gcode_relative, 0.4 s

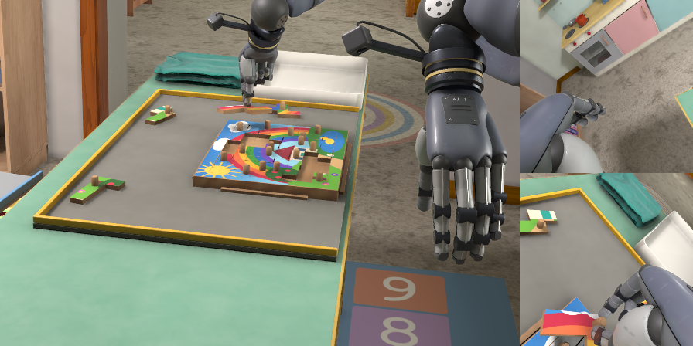R 387 -497 88, 3 5 -100, -2 -100 -5, 2, tips 16 35 124, 16 59 126, 6 44 70, -10 40 62, -21 39 57. L 359 430 231, 0 0 -100, -17 -99 0, 96, tips 15 12 123, 21 -106 124, 4 -106 125, -13 -107 122, -28 -104 102. Base. Camera 707 1185 595, -19 -91 -37, -98 19 5

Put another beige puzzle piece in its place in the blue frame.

T1 G91 G1 X17.8 Y39.8 Z-0.2 A1.2 B-0.8 C16.0 S0.0
T1 M100 (thumb) -1.3 -0.5 0.7
